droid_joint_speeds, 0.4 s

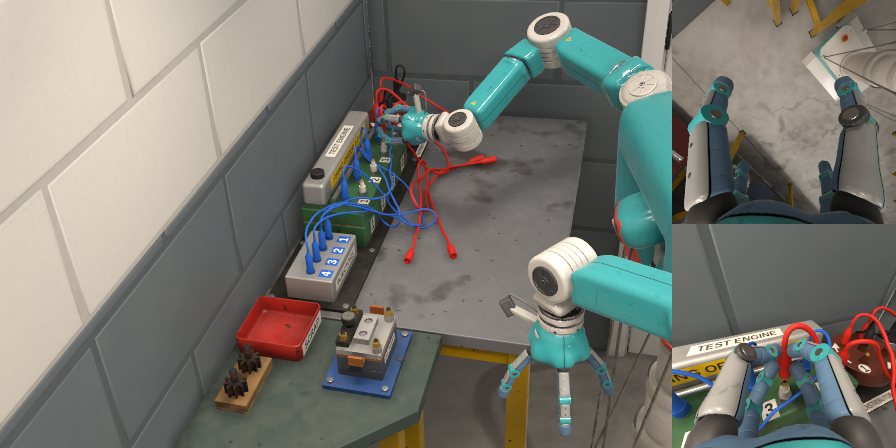R joints 67 84 -84 113 0 -76 -110, 567 -524 978, 80 -57 -16, -50 -50 -71, 15, tips 0 -11 122, 12 0 122, 0 17 123, -15 0 123. L joints 120 97 -111 132 -71 78 -39, 328 346 984, -1 -1 -100, -1 -100 1, 126, tips 0 73 123, 73 0 123, 0 -73 123, -73 0 123. Torso joints 387. Base. Camera 528 1243 1881, 8 -83 -55, -100 -4 -9

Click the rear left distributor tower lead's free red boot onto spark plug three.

[0.00, -0.05, -0.08, -0.03, 0.01, 0.01, 0.06, 1.00, 0.000, 0.000, 0.000, 0.000, 0.000, 0.000, 0.000, 0.000, 0.000, 0.000, 0.000, 0.000, -0.01, 0.00, -0.01, 0.00, -0.01, -0.01, 0.00, 0.00, 0.000, 0.000, 0.000, 0.000, 0.000, 0.000, 0.000, 0.000, 0.000, 0.000, 0.000, 0.000, 0.004, 0.000, 0.000, 0.000]
